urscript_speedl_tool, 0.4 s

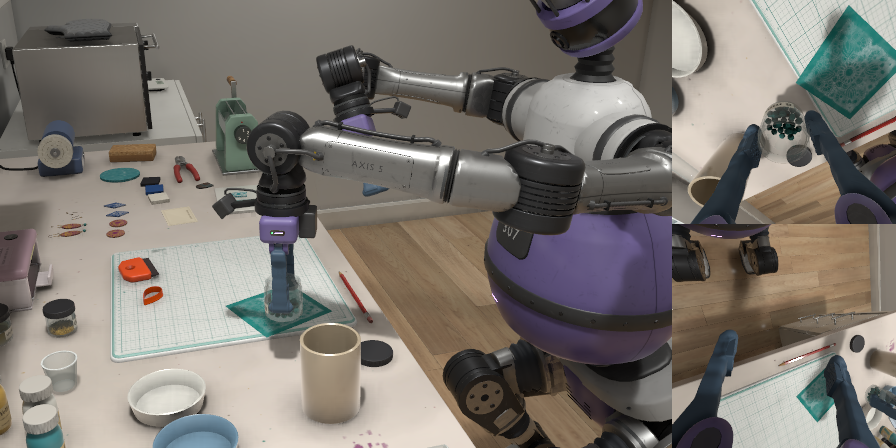R 67 427 1164, 29 89 -35, -19 -30 -93, 100. L -73 469 869, -1 100 0, 6 1 100, 49. Camera 570, 0 39 92, 100 0 0

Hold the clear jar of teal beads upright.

speedl(in_tool([0.020, -0.008, 0.033, -0.86, 0.61, 0.92]), a=5) # right
rq_move(25) # right
speedl(in_tool([-0.144, 0.158, -0.010, 0.00, -0.01, -0.02]), a=5) # left
rq_move(157) # left
